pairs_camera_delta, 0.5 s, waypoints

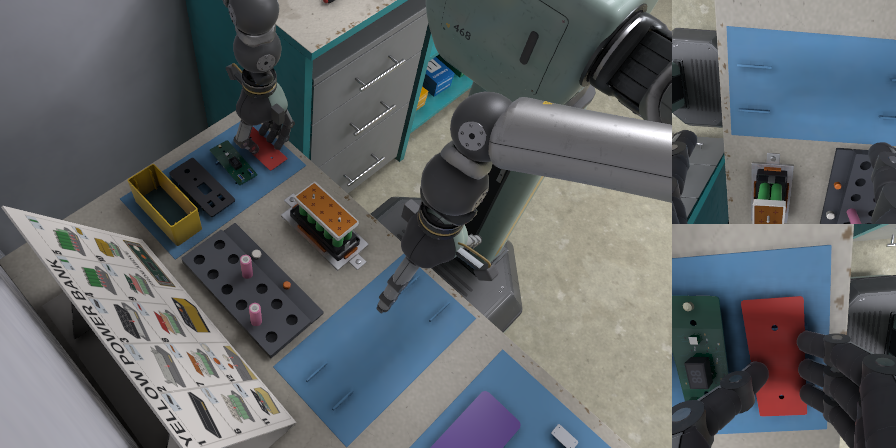R -142 -160 1191, -7 52 85, 72 -56 40, 22, tips 0 -21 145, 23 19 147, 0 19 147, -23 19 147. L 125 71 916, -6 51 86, -72 57 -39, 126, tips 0 75 145, 23 -101 131, 0 -74 147, -23 -103 129. Base. Camera 968, 6 -52 -85

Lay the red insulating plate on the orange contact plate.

R: position x=+0 y=+0 z=+0 grip=-5 thumb thumb_x=+0 thumb_y=+3 thumb_z=+0 index index_x=+0 index_y=-1 index_z=-1 middle middle_x=+0 middle_y=-2 middle_z=+0 ring ring_x=+0 ring_y=-2 ring_z=-1 | L: position x=+0 y=+0 z=+0 thumb thumb_x=+0 thumb_y=+1 thumb_z=+0 index index_x=+0 index_y=-3 index_z=-3 middle middle_x=+0 middle_y=+0 middle_z=+0 ring ring_x=+0 ring_y=+0 ring_z=+0 | base forward=+0 left=+0 turn_left=+0.0
